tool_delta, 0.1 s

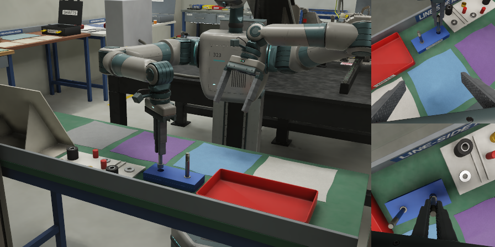R -75 541 1243, 0 100 0, -52 0 85, 13. L 165 419 1374, -35 89 -29, -63 0 77, 128. Base. Camera 645, 1 34 94, 100 -1 0

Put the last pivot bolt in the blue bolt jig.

R500500507500500500487 L500500500
